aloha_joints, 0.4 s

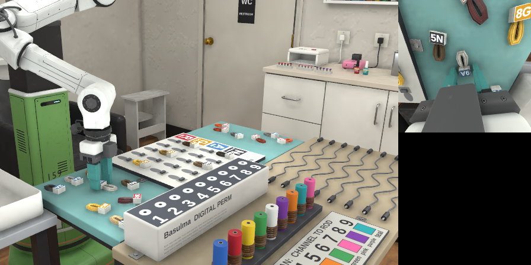R joints 89 77 -127 114 60 -63 22, 654 -265 17, 0 0 -100, 25 -97 0, 39. Torso joints 530. Base. Camera 1502 -888 494, -60 73 -31, 77 64 2
[1.557, 1.339, -2.216, 1.985, 1.050, -1.108, 0.378, 0.41, 0.530, 0.000, 0.000, 0.000]

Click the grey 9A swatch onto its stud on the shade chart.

[1.556, 1.335, -2.219, 1.980, 1.047, -1.106, 0.376, 0.00, 0.530, 0.000, 0.000, 0.000]
